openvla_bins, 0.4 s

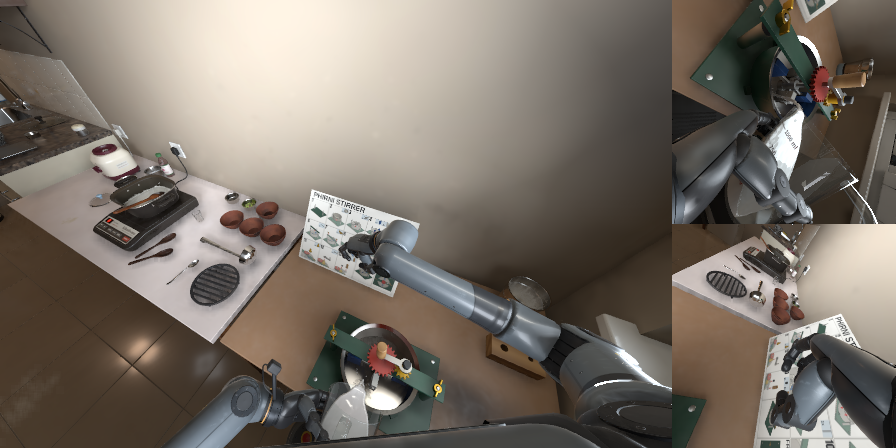R 62 123 709, -1 70 72, -70 -52 50, 15, tips 17 25 107, 26 69 109, 6 44 75, -13 40 67. L 9 430 471, 84 33 -42, -34 -27 -90, 96, tips 17 15 121, 30 -113 119, 6 -110 124, -18 -106 122. Base. Head -4 46. Camera 803, 0 -69 -72

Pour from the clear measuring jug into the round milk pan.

128 128 128 128 128 128 41 128 128 128 128 128 128 128 128 128 128 128 128 128 127 128 118 125 131 253 128 128 128 128 128 127 128 128 128 128 128 128 128 128 128 128 128
